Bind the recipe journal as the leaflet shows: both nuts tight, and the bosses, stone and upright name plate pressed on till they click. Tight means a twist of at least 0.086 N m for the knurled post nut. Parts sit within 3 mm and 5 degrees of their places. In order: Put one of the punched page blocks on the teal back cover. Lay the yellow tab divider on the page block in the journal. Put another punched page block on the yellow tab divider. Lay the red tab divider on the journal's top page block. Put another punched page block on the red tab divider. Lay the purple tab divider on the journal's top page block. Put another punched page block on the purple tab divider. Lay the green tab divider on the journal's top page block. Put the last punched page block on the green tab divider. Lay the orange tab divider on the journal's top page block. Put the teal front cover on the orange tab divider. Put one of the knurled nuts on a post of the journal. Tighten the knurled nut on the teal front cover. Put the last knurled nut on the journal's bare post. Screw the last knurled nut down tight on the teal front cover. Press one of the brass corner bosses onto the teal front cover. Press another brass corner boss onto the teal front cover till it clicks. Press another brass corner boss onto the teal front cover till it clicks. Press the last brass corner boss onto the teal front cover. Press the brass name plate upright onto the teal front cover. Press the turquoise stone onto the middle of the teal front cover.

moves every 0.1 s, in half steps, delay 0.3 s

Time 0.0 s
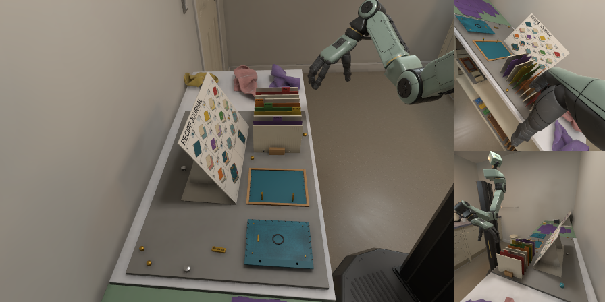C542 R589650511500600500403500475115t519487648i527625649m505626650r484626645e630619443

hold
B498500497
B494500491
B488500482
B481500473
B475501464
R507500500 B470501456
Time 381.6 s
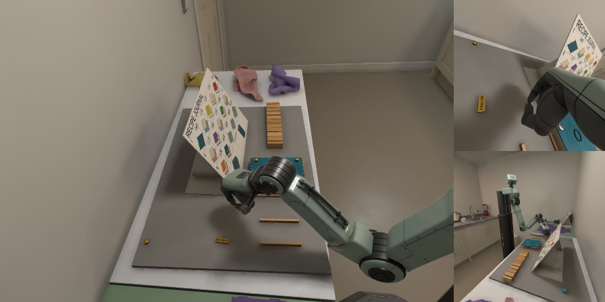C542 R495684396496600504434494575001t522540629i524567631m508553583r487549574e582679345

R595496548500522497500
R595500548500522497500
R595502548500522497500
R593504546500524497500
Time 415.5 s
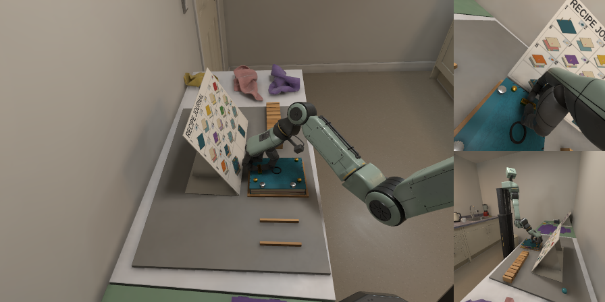C542 R512690437496600501400496508001t523540627i525568631m508553578r487551569e590655370

R501524498t501515495i502484492r499501498
R500514500t501511497i502488494
R500506497t499508498i499492496
R501498496t499506498i496494497
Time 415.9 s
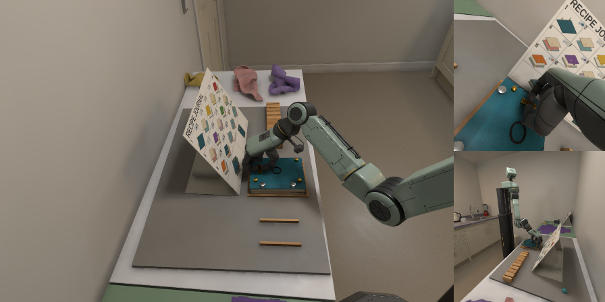C542 R512690437496600501400496508002t523540627i525568631m508554576r487552568e590655370

R501490498t501505499i499495498
Ri501496498m500499501r501500501
Rt501504498m500499502r501499502
R500498500t500504498i500497498m500499503r500499503
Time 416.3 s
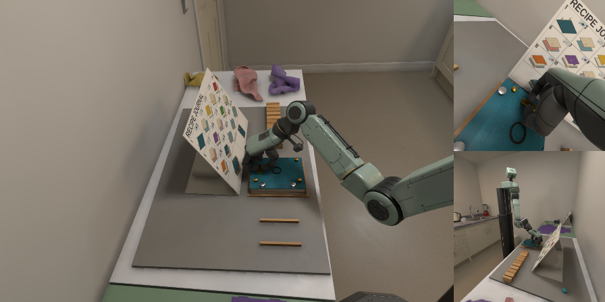C542 R512689436498600500400498508002t522540629i524567631m508555575r486552566e590655370

Rm500499504r500499503
Rt500503499i500497499m500499504r500499503
Rm500500504r500499503
R500498500r500499503
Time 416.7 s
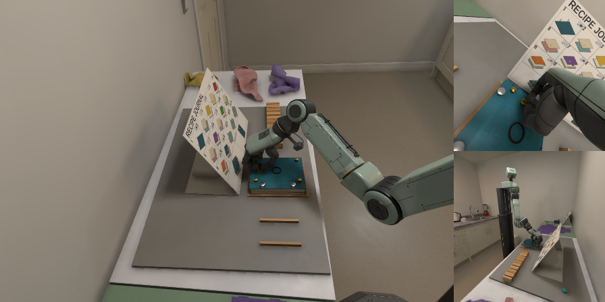C542 R512688437497600500400497508001t522540629i525567631m508553577r486551569e590655370

R502492501
R501488506500504500500m500500501
R501492511500510500500
R503496512500512500500
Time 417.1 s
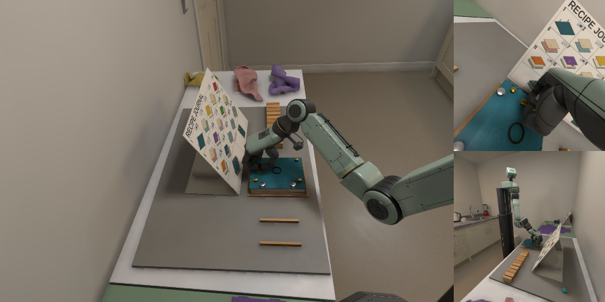C542 R512688437497600500400497508001t522540629i524567631m508553582r486550572e589655370

R503498510500510500500
R502500507500506500500
R500500503
hold
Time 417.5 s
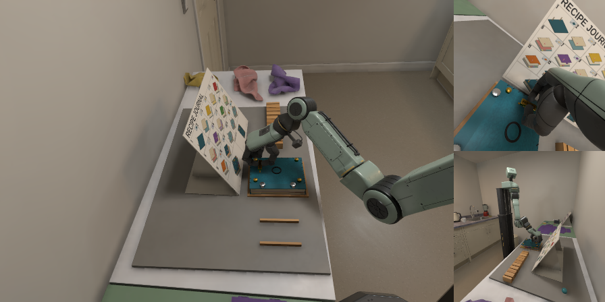C542 R513686439497600500401497515001t522540629i524567631m508553582r486550573e589655371

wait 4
R501500498
hold
hold
hold
R499504492500492500500
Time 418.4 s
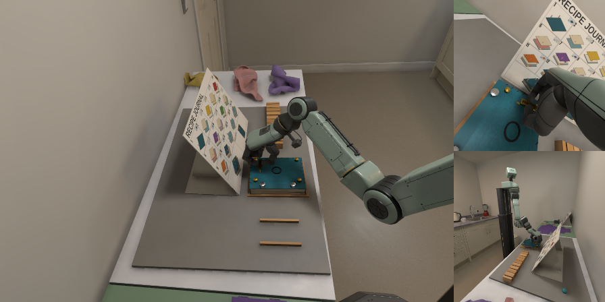C542 R513686439497600500401498516001t522540629i524567631m508553582r486550573e590655371

R497506485500486500500
R497508485500484500500
R499510489500488500500
R499512494500494500500
R500512497
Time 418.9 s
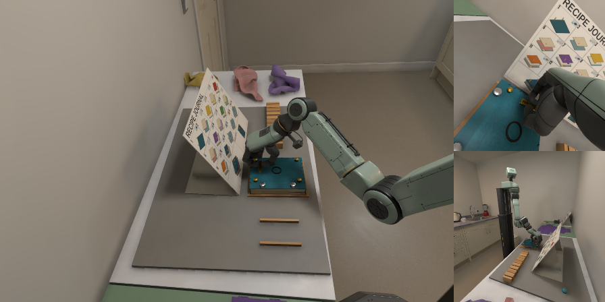C542 R513687438497600500401497511001t522540629i524567631m508553582r486550573e590655371

hold
hold
hold
R500508500t501509496i502492495
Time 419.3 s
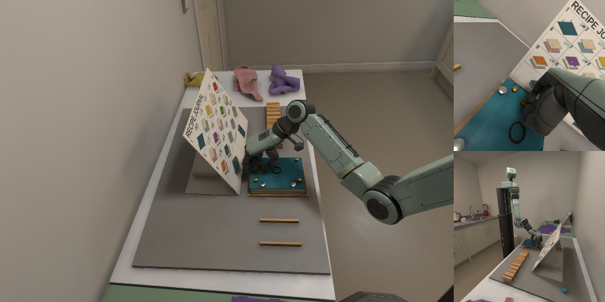C542 R512689436497600500400497505001t522540629i524567631m508553582r486550573e590655370

R500514500t502516492i503485491
R500518500t503524487i505479486m500500498r500501498
R501522498i504478486m500500496r500501497
R500528497
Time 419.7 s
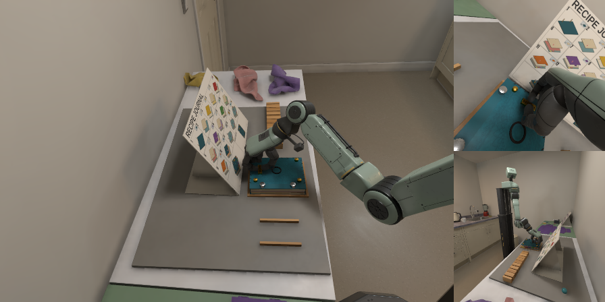C542 R512690436497600500400497505001t522540629i525567631m508553582r486550573e590655370

R500534500m500500497r500501497
R501538498m500501497r500501497
R501542498
R501544498
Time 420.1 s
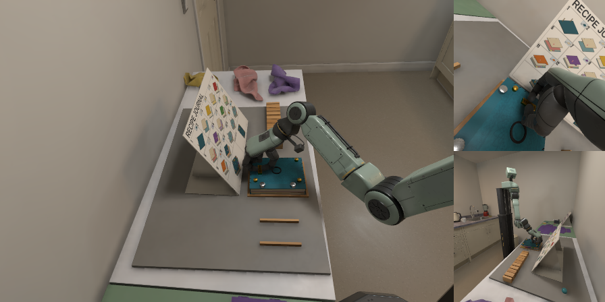C542 R512690437497600501400497505001t522540628i525568631m508553579r486551570e590655370

hold
R501542498
hold
R501540498t503523490i504480488
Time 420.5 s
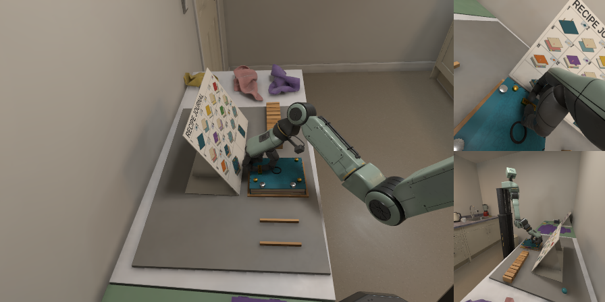C542 R512690437496600501400496505002t522539627i525567630m508554576r486552568e590655370

R501532498t502519493i503484491m500500499r500501499
R501522498t502514495i502487494m500501498
R501512498t501510497i501491496
R501502498t501508498i501493497
R501494498t501506499i501494498m500500501
R501488498t501505499i501495498m500499501r500499500
R500486500t501504499i501496498m500499502r500499501
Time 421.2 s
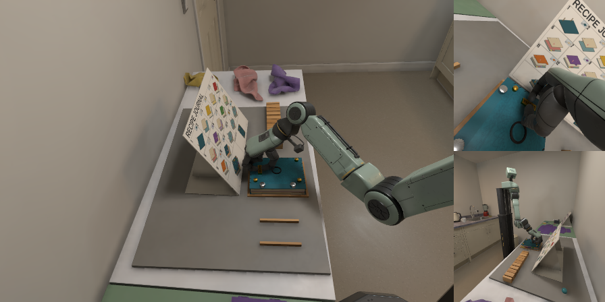C542 R512690437497600501400497505002t522539628i525567630m508555574r486553567e590655370

R500490500m500499503r500499502
Rt500503498m500499504r500499503
Rt500501500i500499500m500499504r500499504
Rr500499503
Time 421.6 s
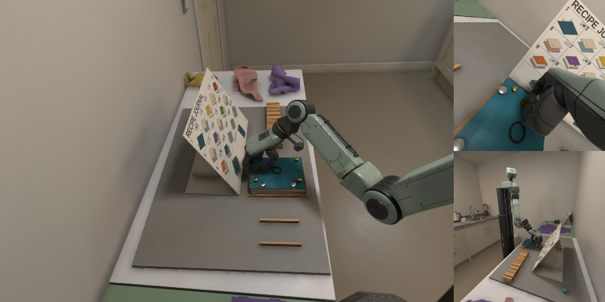C542 R512689436498600500400498505001t522540629i525567631m508554575r486552567e589655371

Rt500498501i499504501m500500502r500499504
Rt500494501i499511501m500498505r500499506
Rt500490502i498515501m500500509r500499507
Rr500499506
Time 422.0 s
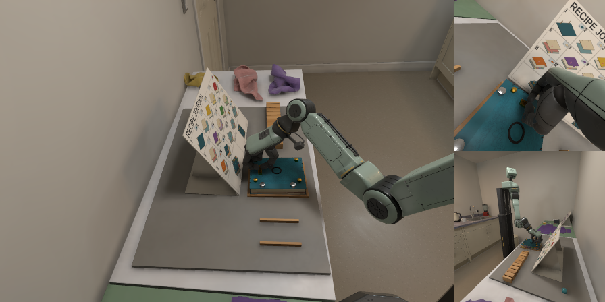C542 R512688436497600500400497505000t522543628i525564630m508553580r486551571e589655371

Rt500495500m500501505
hold
hold
R500498500
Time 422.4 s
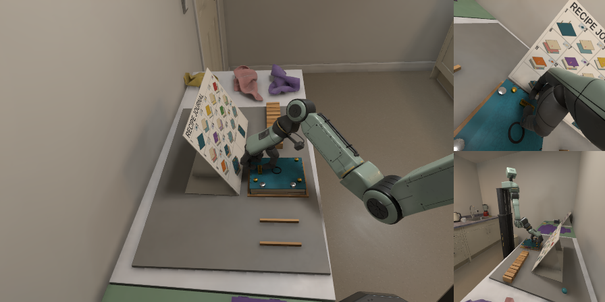C542 R512688436497600500400497505011t522535630i524577631m508552588r486549578e589655371

R500492500
R500484500
R500488500
hold
hold
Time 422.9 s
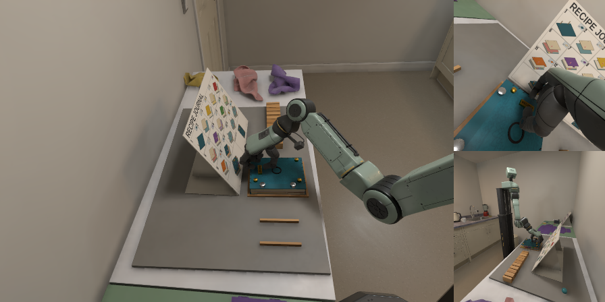C542 R512687436497600500400497505013t522533629i523579631m508552590r486549580e589655371

R511494489500508500500
R524486476500516500500
R534478463500524500500
R540474455500530497500
